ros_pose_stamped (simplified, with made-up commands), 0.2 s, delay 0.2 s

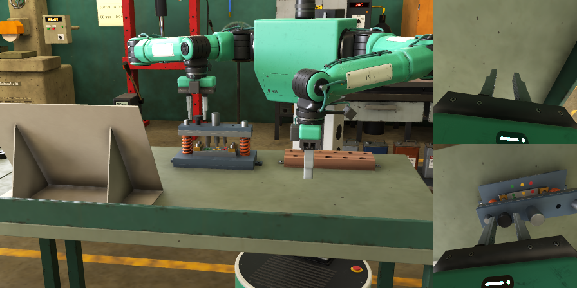R 541 -139 154, 0 0 -100, -40 92 0, 34. L 707 302 95, 1 0 -100, 92 39 0, 32. Base. Camera 1749 728 474, -80 -53 -27, -55 84 -2
right_pose: {position: {x: 0.5410, y: -0.1391, z: 0.1541}, orientation: {x: 0.204, y: -0.979, z: -0.001, w: 0.002}}
right_gripper: {position: 0.0343}
left_pose: {position: {x: 0.7066, y: 0.3018, z: 0.0949}, orientation: {x: 0.551, y: 0.835, z: 0.001, w: 0.003}}
left_gripper: {position: 0.0319}
base: {forward: 0.0000, left: 0.0000, turn_left: 0.000}

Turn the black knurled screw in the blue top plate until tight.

right_pose: {position: {x: 0.5410, y: -0.1391, z: 0.1542}, orientation: {x: 0.189, y: -0.982, z: -0.001, w: 0.003}}
right_gripper: {position: 0.0000}
left_pose: {position: {x: 0.7067, y: 0.3016, z: 0.0949}, orientation: {x: 0.551, y: 0.835, z: 0.000, w: 0.003}}
